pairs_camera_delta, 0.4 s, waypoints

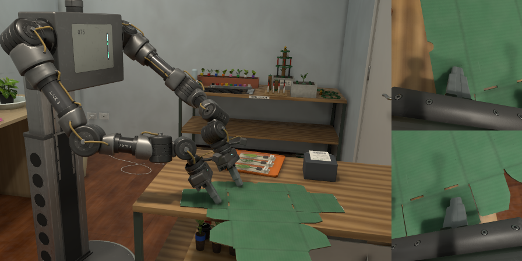R 72 231 1271, 52 84 16, -14 26 -96, 0. L 161 193 1408, 45 89 3, -43 24 -87, 0. Base. Camera 1350, 2 -96 -28

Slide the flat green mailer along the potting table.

R: position x=-53 y=+13 z=+2 rotation rx=+0.1 ry=-0.1 rz=+0.2 grip=+1 | L: position x=-63 y=+11 z=+9 rotation rx=+0.6 ry=+0.2 rz=+1.2 grip=+1 | base forward=+0 left=+0 turn_left=+0.0
